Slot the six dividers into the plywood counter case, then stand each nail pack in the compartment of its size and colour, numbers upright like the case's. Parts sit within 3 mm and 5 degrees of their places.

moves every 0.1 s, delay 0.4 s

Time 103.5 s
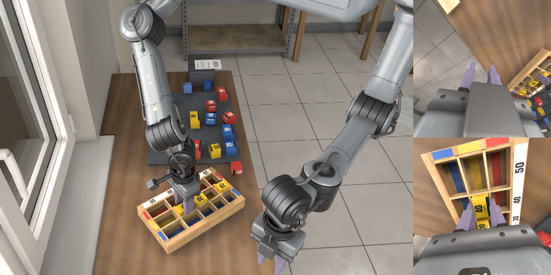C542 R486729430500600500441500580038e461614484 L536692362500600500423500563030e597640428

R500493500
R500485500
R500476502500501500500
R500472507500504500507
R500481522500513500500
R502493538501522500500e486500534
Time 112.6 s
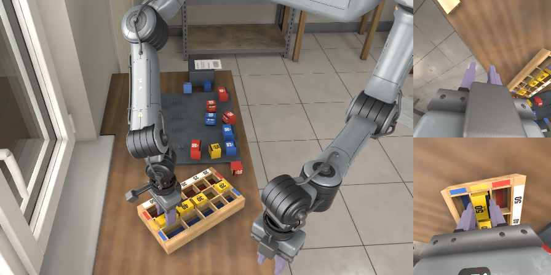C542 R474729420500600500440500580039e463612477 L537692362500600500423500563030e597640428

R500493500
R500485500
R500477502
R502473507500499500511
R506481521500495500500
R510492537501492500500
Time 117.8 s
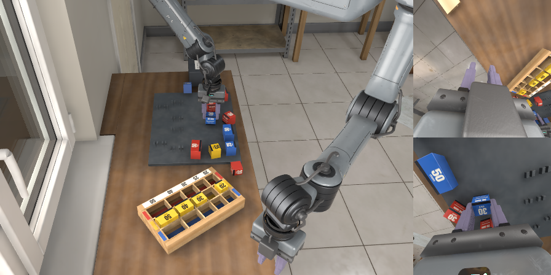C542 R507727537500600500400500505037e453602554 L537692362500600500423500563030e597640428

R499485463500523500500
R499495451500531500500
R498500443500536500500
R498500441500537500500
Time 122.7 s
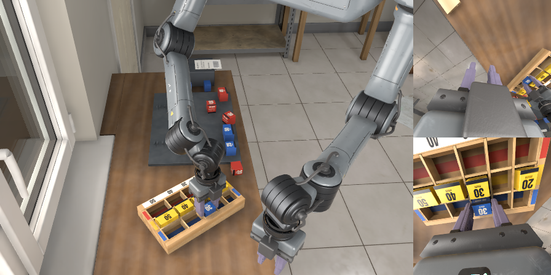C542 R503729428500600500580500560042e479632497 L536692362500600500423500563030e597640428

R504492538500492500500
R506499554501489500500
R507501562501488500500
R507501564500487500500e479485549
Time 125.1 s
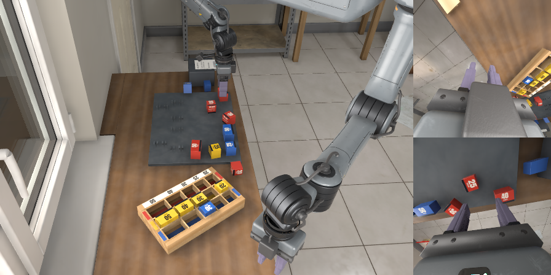C542 R519718569500600500492500600059e461598568 L536692362500600500423500563030e597640428

R500503500
hold
hold
R500500499500499500500
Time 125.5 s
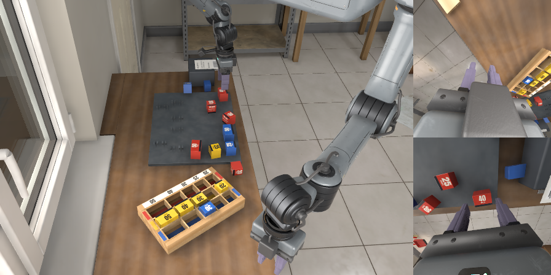C542 R520721578500600500485500599059e465600569 L537692362500600500423500563030e597640428

R500500500
hold
hold
R501504500
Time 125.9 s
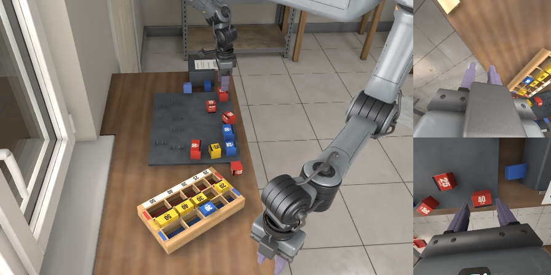C542 R520722578500600500485500599059e465600569 L536692362500600500423500563030e597640428

R501509500
R500516500
R499521500500500500497
R500516499
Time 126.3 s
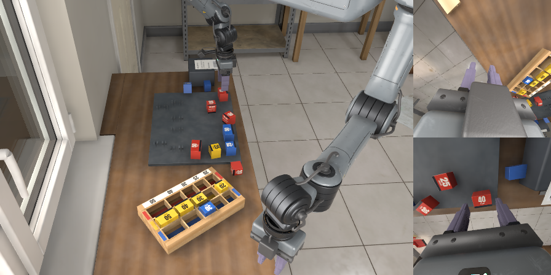C542 R520722578500600500484500599059e465601569 L536692362500600500423500563030e597640428

R500508500
R499503501
R499501501500500500497
R500500500
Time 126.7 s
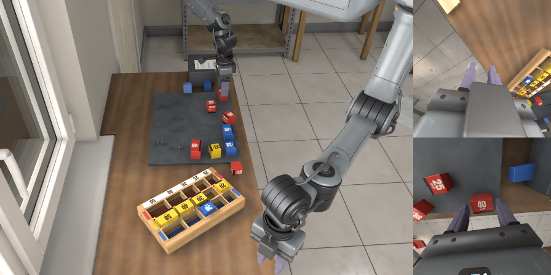C542 R520730578500600500484500599059e468605568 L537692362500600500423500563030e597640428

R500500500500500500497
R500500500
R500500500500500500497
hold
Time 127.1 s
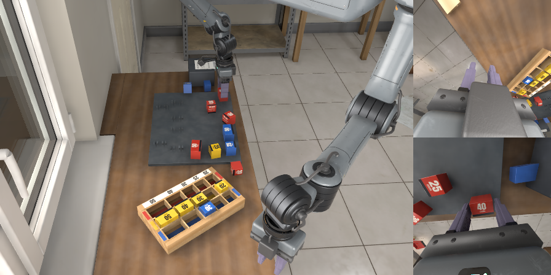C542 R520730578500600500485500599053e468606568 L536692362500600500423500563030e597640428

R500500500500500500497
hold
hold
R500493500
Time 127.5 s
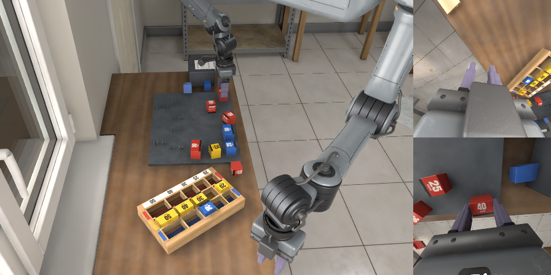C542 R520730578500600500485500599048e468606568 L536692362500600500423500563030e597640428

R500485500
R500471500
R500460498500499500500
R496462489500495500500
R493472477500491500500
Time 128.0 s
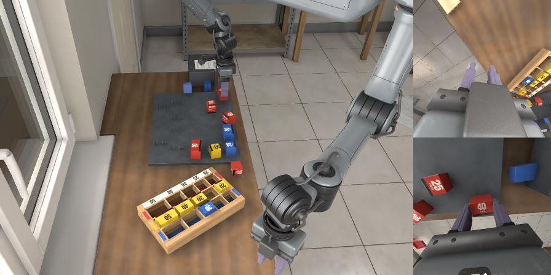C542 R520727578500600500485500599047e467604568 L537692362500600500423500563030e597640428

R489486459500484500500
R485496446500477500500
R482500439499475500500e484496485
R482500438499474500500
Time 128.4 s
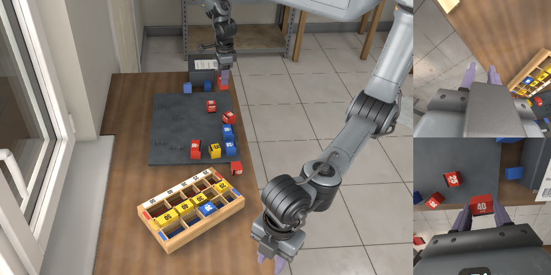C542 R519712573500600500477500597047e460593571 L536692362500600500423500563030e597640428

R482500438500474500500
R482500437500474500500
R482500437500474500500
R482499437500474500500
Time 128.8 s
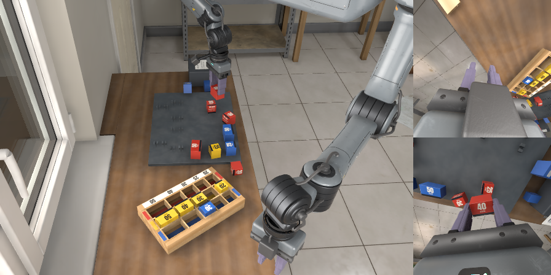C542 R511711548500600500443500582047e454591565 L536692362500600500423500563030e597640428

R482499438500474499500
R482500438500474499500
R482500439500474500500e491518455
R483500438501474500500
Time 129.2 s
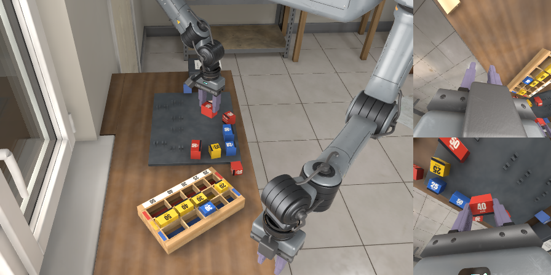C542 R503711519500600500415500553047e449593556 L536692362500600500423500563030e597640428

R482500438501473500500
R482500439500473500500
R482500439500474500500
R482500438500474500500
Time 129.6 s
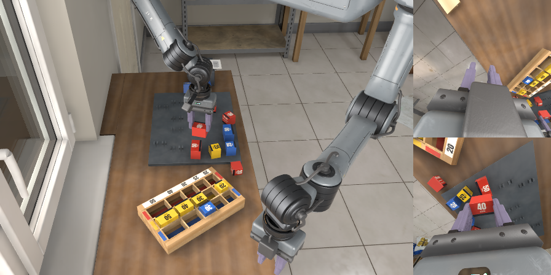C542 R495711492500600500401500516047e445601537 L536692362500600500423500563030e597640428

R483500438500474500500
R483500439500475500500
R485504447500478500500
R488509458500482501500
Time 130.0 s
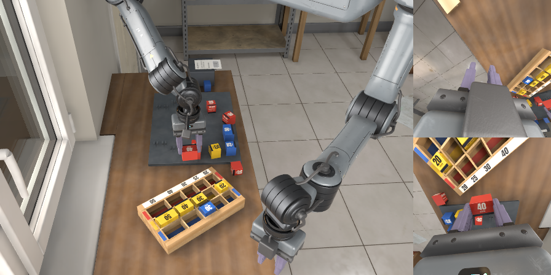C542 R487711464500600500403500475047e444605515 L536692362500600500423500563030e597640428

R493514475500489501500
R497516489500496500500
R499511498500499500500
R499504501
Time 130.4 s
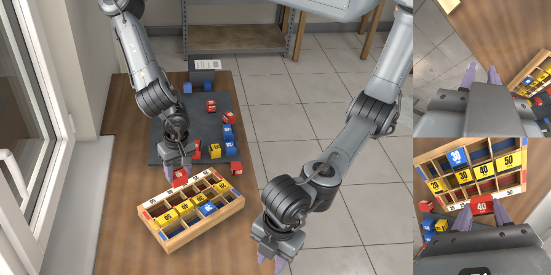C542 R481713440500600500417500444047e447605495 L536692362500600500423500563030e597640428

hold
hold
hold
hold
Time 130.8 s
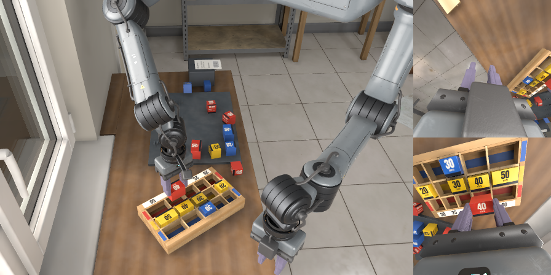C542 R480718438500600500420500440047e450607492 L537692362500600500423500563030e597640428

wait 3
R501502500
R501504499
R501510499
R500516500
R500519500
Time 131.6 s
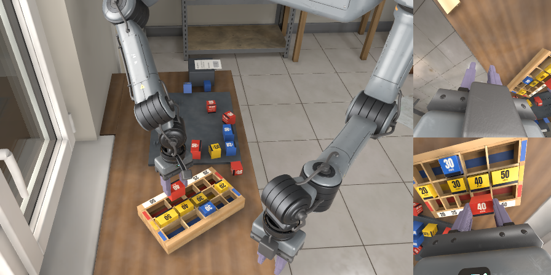C542 R480718438500600500420500441047e450607492 L536692362500600500423500563030e597640428

R500518500
R500514500
R500509500
R499504500
